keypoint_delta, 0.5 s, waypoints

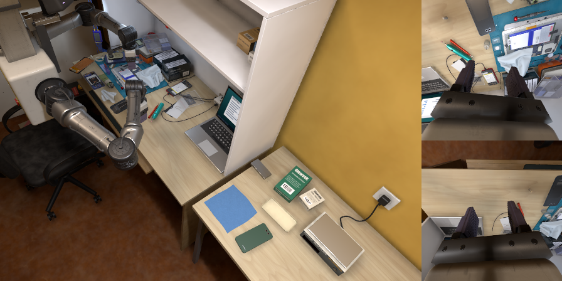R -238 1082 985, 0 100 0, -76 0 65, 58. L -325 1059 1344, 0 100 0, -24 0 97, 62. Base. Camera 1316, 8 78 62, 99 -10 0

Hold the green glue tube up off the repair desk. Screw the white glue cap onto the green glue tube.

R460567599506501522490500480 L404576547553500495449500503 B500500500
